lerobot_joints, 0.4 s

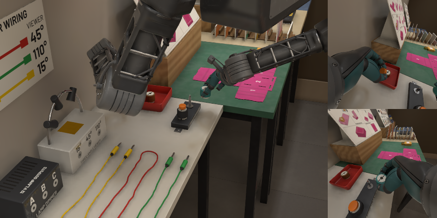R joints -39 21 -30 113 -58 -63 145, 271 -218 953, 56 18 -81, 31 -95 0, 27, tips 15 26 124, 24 68 125, 6 69 125, -10 41 59. L joints 21 12 -47 78 59 -43 5, 463 -94 1015, -32 -52 -79, -84 54 -1, 15, tips 14 -31 124, 23 -60 125, 6 -62 125, -10 -43 56. Torso joints 636. Base. Camera -466 964 1722, 53 -68 -52, -80 -60 -3
{"right_j1.pos": -39.1, "right_j2.pos": 21.4, "right_j3.pos": -29.7, "right_j4.pos": 113.1, "right_j5.pos": -58.1, "right_j6.pos": -62.9, "right_j7.pos": 144.9, "right_grip.pos": 28, "right_thumb_x.pos": 15.5, "right_thumb_y.pos": 26.4, "right_thumb_z.pos": 123.7, "right_index_x.pos": 24.3, "right_index_y.pos": 67.6, "right_index_z.pos": 125.1, "right_middle_x.pos": 6.2, "right_middle_y.pos": 68.7, "right_middle_z.pos": 124.8, "right_ring_x.pos": -10.3, "right_ring_y.pos": 41.0, "right_ring_z.pos": 59.1, "left_j1.pos": 21.0, "left_j2.pos": 12.0, "left_j3.pos": -46.8, "left_j4.pos": 78.2, "left_j5.pos": 58.5, "left_j6.pos": -43.5, "left_j7.pos": 4.7, "left_grip.pos": 15, "left_thumb_x.pos": 14.0, "left_thumb_y.pos": -31.4, "left_thumb_z.pos": 124.0, "left_index_x.pos": 23.5, "left_index_y.pos": -59.9, "left_index_z.pos": 125.1, "left_middle_x.pos": 5.8, "left_middle_y.pos": -62.4, "left_middle_z.pos": 124.8, "left_ring_x.pos": -9.9, "left_ring_y.pos": -42.7, "left_ring_z.pos": 55.7, "t1.pos": 636.2, "forward.pos": 0.0, "left.pos": 0.0, "turn_left.pos": 0.0}

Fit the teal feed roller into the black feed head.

{"right_j1.pos": -34.9, "right_j2.pos": 27.2, "right_j3.pos": -30.0, "right_j4.pos": 118.3, "right_j5.pos": -47.4, "right_j6.pos": -60.0, "right_j7.pos": 127.9, "right_grip.pos": 13, "right_thumb_x.pos": 16.4, "right_thumb_y.pos": 45.3, "right_thumb_z.pos": 118.8, "right_index_x.pos": 22.3, "right_index_y.pos": 58.7, "right_index_z.pos": 123.1, "right_middle_x.pos": 5.5, "right_middle_y.pos": 59.6, "right_middle_z.pos": 121.7, "right_ring_x.pos": -10.3, "right_ring_y.pos": 42.0, "right_ring_z.pos": 56.1, "left_j1.pos": 21.0, "left_j2.pos": 12.0, "left_j3.pos": -46.8, "left_j4.pos": 78.2, "left_j5.pos": 58.4, "left_j6.pos": -43.5, "left_j7.pos": 4.7, "left_grip.pos": 0, "left_thumb_x.pos": 17.0, "left_thumb_y.pos": -46.4, "left_thumb_z.pos": 119.0, "left_index_x.pos": 22.1, "left_index_y.pos": -50.7, "left_index_z.pos": 121.8, "left_middle_x.pos": 5.7, "left_middle_y.pos": -54.2, "left_middle_z.pos": 121.7, "left_ring_x.pos": -9.9, "left_ring_y.pos": -42.3, "left_ring_z.pos": 55.7, "t1.pos": 636.2, "forward.pos": 0.0, "left.pos": -0.1, "turn_left.pos": 0.0}
